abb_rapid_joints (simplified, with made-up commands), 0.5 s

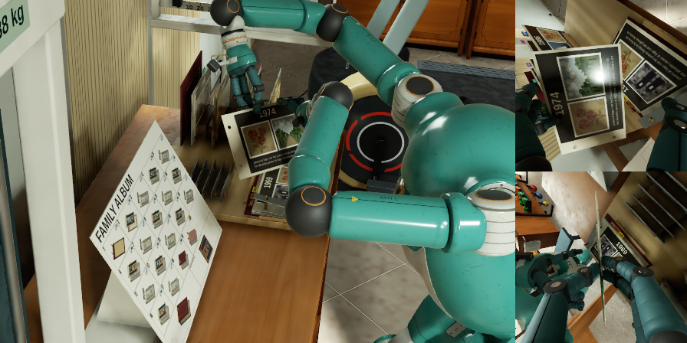R joints 109 93 -67 89 141 -100 94, 445 -295 214, -26 54 -80, 38 -70 -60, 0, tips 0 -9 145, 12 6 146, -12 7 146. L joints 115 22 -58 111 68 -75 39, 363 -229 171, 21 -63 -75, -17 73 -66, 126, tips 0 92 135, 12 -90 136, -12 -90 136. Torso joints 393. Base. Camera 691 1389 1104, -13 -84 -53, -99 12 5
T_ROB_R: MoveAbsJ [108.7,92.7,-66.6,89.1,140.5,-100.5,93.7], v10, fine, tool0;
T_ROB_R: g_MoveTo 0.0;
T_ROB_R: Set_thumb [0.0,-8.7,144.5];
T_ROB_R: Set_index [11.5,6.4,146.2];
T_ROB_R: Set_middle [-11.5,6.7,145.8];
T_ROB_L: MoveAbsJ [114.6,21.8,-57.9,111.1,67.6,-74.5,39.0], v10, fine, tool0;
T_ROB_L: g_MoveTo 126.1;
T_ROB_L: Set_thumb [0.0,92.0,134.7];
T_ROB_L: Set_index [11.5,-90.3,135.9];
T_ROB_L: Set_middle [-11.5,-90.2,136.0];
Set_torso [393.2];
Set_base [0.0,0.0,0.0];

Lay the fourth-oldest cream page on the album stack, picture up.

T_ROB_R: MoveAbsJ [106.7,95.1,-66.9,90.2,144.3,-98.2,96.2], v20, fine, tool0;
T_ROB_R: g_MoveTo 0.1;
T_ROB_R: Set_thumb [0.0,11.9,133.2];
T_ROB_R: Set_index [11.5,-10.3,138.2];
T_ROB_R: Set_middle [-11.5,-9.2,137.9];
T_ROB_L: MoveAbsJ [112.1,19.5,-58.7,114.1,54.4,-72.8,51.3], v50, fine, tool0;
T_ROB_L: Set_thumb [0.0,91.5,135.5];
T_ROB_L: Set_index [11.5,-90.5,135.3];
T_ROB_L: Set_middle [-11.5,-90.4,135.3];
